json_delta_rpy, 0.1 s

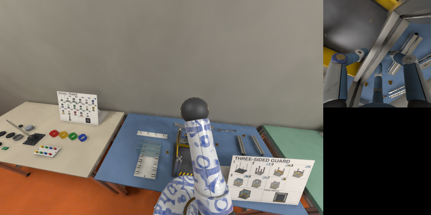R 497 9 93, -5 0 -100, 100 0 -5, 32, tips 0 -30 147, 17 13 144, -15 13 144. Base. Camera 22 164 854, 73 12 -67, 16 -99 0

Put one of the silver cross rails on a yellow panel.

{"arm": {"position": {"x": 0.1, "y": 0.0, "z": 5.9}, "grip": 0.33, "thumb": {"thumb_x": 0.0, "thumb_y": -3.1, "thumb_z": 0.0}, "index": {"index_x": 4.6, "index_y": 2.3, "index_z": 1.0}, "middle": {"middle_x": -5.1, "middle_y": 2.3, "middle_z": 1.0}}}
